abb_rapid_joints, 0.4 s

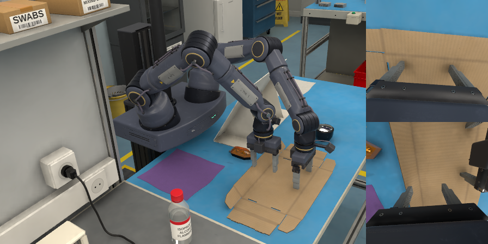R joints -10 57 7 95 -45 39 -40, 484 -62 66, 5 0 -100, 100 4 5, 70. L joints -17 79 -3 56 -22 52 32, 598 13 15, 2 0 -100, 4 -100 0, 109. Torso joints 587. Base. Camera 1032 -1103 880, -59 66 -47, 77 63 -8
T_ROB_R: MoveAbsJ [-10.2,57.4,7.2,95.5,-45.1,38.6,-40.0], vmax, fine, tool0;
T_ROB_R: g_MoveTo 70.2;
T_ROB_L: MoveAbsJ [-16.5,79.5,-3.1,55.6,-21.6,51.6,32.4], vmax, fine, tool0;
T_ROB_L: g_MoveTo 108.9;
Set_torso [586.7];
Set_base [0.0,0.0,0.0];

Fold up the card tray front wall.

T_ROB_R: MoveAbsJ [-14.7,54.4,2.2,102.4,-50.1,30.5,-32.3], vmax, fine, tool0;
T_ROB_R: g_MoveTo 70.0;
T_ROB_L: MoveAbsJ [-17.2,82.0,-4.1,54.7,-22.1,52.2,33.3], vmax, fine, tool0;
T_ROB_L: g_MoveTo 110.0;
Set_torso [585.4];
Set_base [-0.1,0.0,0.0];
